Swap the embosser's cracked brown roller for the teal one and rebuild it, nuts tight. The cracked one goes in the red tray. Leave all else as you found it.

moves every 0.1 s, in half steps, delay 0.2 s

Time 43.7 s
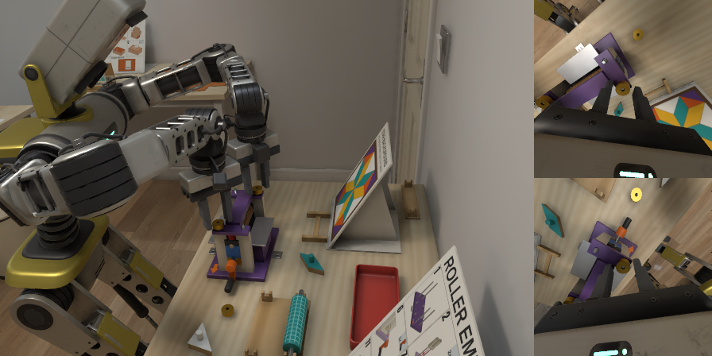C529 R463629436500600500417500445036e440562369 L482629468500600500583500556036e464573537

R500500500500500500464 L500500500498502500464
hold
L500500500500500500500
hold
R500500500500492500500 L500500500500492500500
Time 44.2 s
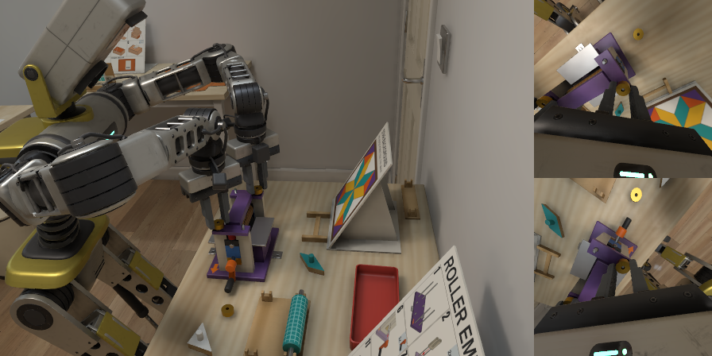C529 R463629436500600500417500445024e439562369 L482629468500600500583500555024e464573538

R500500500500452500500 L500500500500452500500e498488498
R500500500500406500500 L500500500500406500500
R500500500500386500500e504514496 L500500500500386500500e496482498
R500500500500384500500 L500500500500382500500
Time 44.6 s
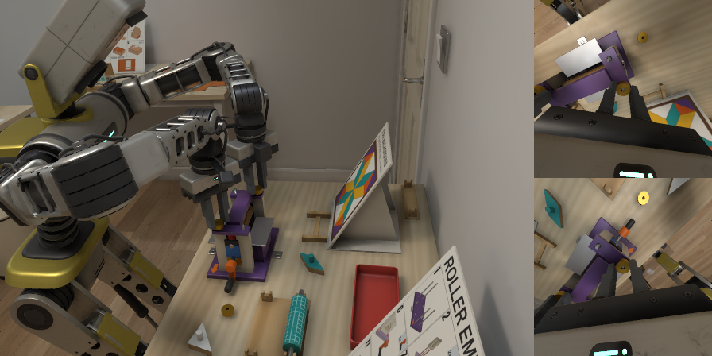C529 R463629436500600500441500419024e440563368 L482629468500600500559500581024e463571538

R500500500500382500500 L500500500500382500500e496482496
R500500500500382500500 L500500500500384500500
R500500500500384500500e504514498 L500500500500384500500e494482496
R500500500500384500500 L500500500500382500500
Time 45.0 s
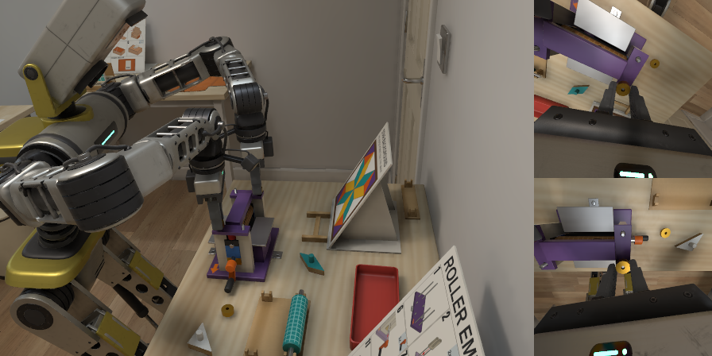C529 R463629436500600500514500401024e441566368 L482629468500600500486500599024e463568537

R500500500500382500500 L500500500500382500500e494480494
R500500500500382500500 L500500500500382500500
R500500500500382500500e504512498 L500500500500382500500e492476494
R500500500500382500500 L500500500500382500500
